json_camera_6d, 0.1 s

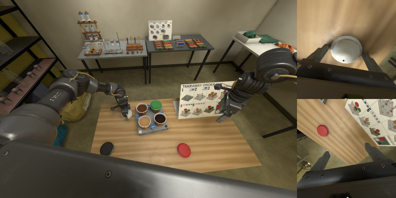R 386 67 534, 0 61 79, 48 -70 54, 110. L -191 125 860, 0 61 79, -20 -78 59, 108. Base. Camera 777, 0 -61 -80
{"right": {"position": [0.386, 0.067, 0.534], "rotation": [-0.880, -0.378, 0.288, 0.476, -0.698, 0.535], "gripper": 0.110}, "left": {"position": [-0.191, 0.125, 0.860], "rotation": [-0.979, 0.160, -0.128, -0.205, -0.778, 0.593], "gripper": 0.108}, "base": [0.000, 0.000, 0.000]}

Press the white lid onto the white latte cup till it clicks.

{"right": {"position": [0.387, 0.067, 0.533], "rotation": [-0.880, -0.379, 0.288, 0.476, -0.698, 0.535], "gripper": 0.110}, "left": {"position": [-0.191, 0.127, 0.863], "rotation": [-0.979, 0.160, -0.128, -0.205, -0.780, 0.591], "gripper": 0.108}, "base": [0.000, 0.000, 0.000]}
